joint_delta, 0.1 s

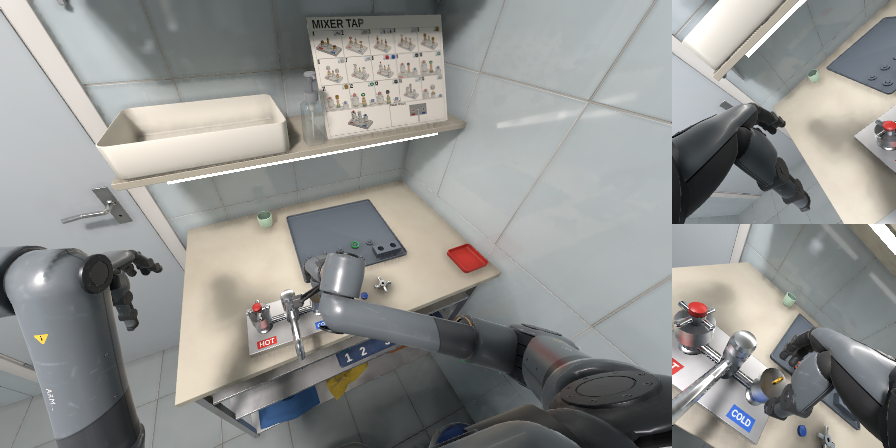R joints 19 39 -51 126 7 -80 58, 482 -69 127, 2 1 -100, 99 16 2, 65, tips 17 6 124, 27 87 125, 6 87 125, -13 40 66. L joints 11 8 2 138 7 -112 7, 468 267 272, 0 0 -100, -100 0 0, 96, tips 17 13 122, 29 -106 123, 6 -107 125, -18 -107 121. Torso joints 761. Base. Camera 130 -22 681, 71 -19 -68, -26 -96 0

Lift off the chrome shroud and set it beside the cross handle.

R495503487484488523509499t500500500i500500499m500501500r500500499 B500500500
